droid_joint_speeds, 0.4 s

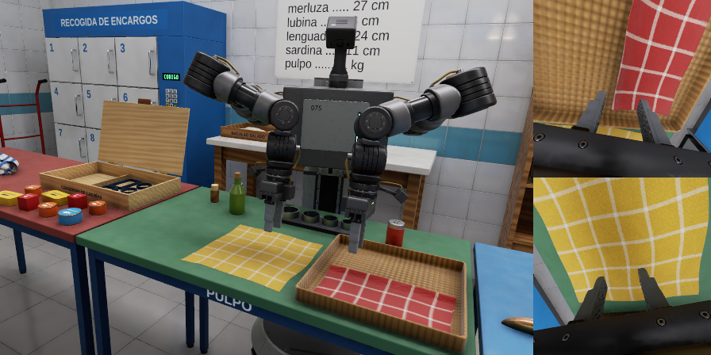R joints 109 16 -114 116 -68 1 114, 485 -134 85, 14 -4 -99, -95 28 -15, 45. L joints 107 10 -114 97 -65 6 70, 549 78 85, 14 -3 -99, 95 -28 14, 45. Torso joints 664. Base. Camera 1391 7 466, -95 -17 -26, -19 98 4

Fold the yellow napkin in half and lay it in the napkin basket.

[0.09, 0.61, -0.16, 0.23, 0.05, 0.11, -0.40, 0.55, -0.06, -0.57, 0.09, -0.52, -0.12, 0.34, 0.07, 0.55, 0.000, 0.000, 0.000, 0.000]
